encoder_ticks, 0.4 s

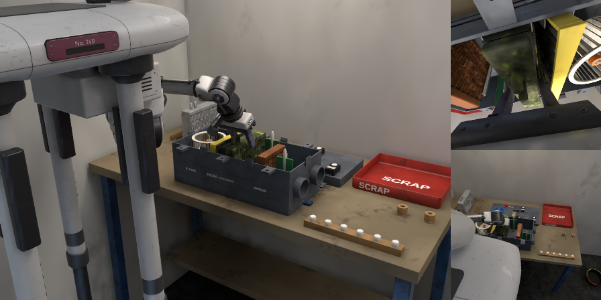R joints -70 95 85 141 -68 -83 -77, 658 4 140, 50 4 -87, -7 100 1, 46. Torso joints 633. Base. Camera -447 -881 670, 70 61 -37, 65 -76 -2
1254,3125,3014,3649,1279,1108,1170,46,633,0,0,2048

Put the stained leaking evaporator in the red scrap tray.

1251,3172,2894,3625,1155,1074,1201,36,635,0,0,2048
